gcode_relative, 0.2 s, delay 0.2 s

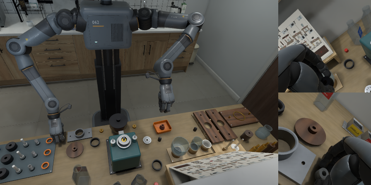R 427 -341 23, -1 0 -100, 100 2 -1, 26, tips 17 26 124, 25 68 125, 6 68 124, -13 40 67. L 529 230 294, 1 0 -100, -100 -2 -1, 17, tips 17 -28 124, 25 -61 124, 6 -62 125, -14 -43 56. Base. Camera 1033 -77 915, -70 23 -68, 24 97 8

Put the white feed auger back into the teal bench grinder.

T1 G91 G1 X0.0 Y0.0 Z0.0 A0.0 B0.0 C0.0 S12.1
T1 M100 (thumb) 0.0 2.0 0.1
T1 M100 (index) -0.4 -3.9 0.1
T1 M100 (middle) 0.0 -3.2 0.1
T2 G91 G1 X0.0 Y0.0 Z0.0 A0.0 B0.0 C0.0 S2.1
